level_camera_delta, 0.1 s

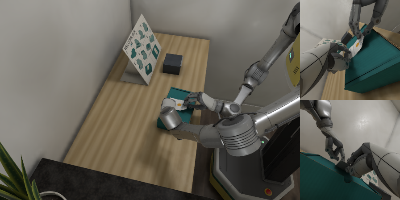R 195 928 785, -81 53 26, -49 -85 21, 0, tips 18 45 133, 24 58 135, 6 58 134, -11 57 131. L 85 953 746, -20 94 28, -21 24 -95, 0, tips 27 -86 102, 31 -119 131, 5 -44 70, -11 -41 64. Base. Camera 1806, 0 75 66, 100 0 0

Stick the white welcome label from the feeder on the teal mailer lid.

R500500500500500500500t496506498i499497499m500498499r500500500 L500512500500500500500t500500501i500501500m500500499r500500500 B500500500
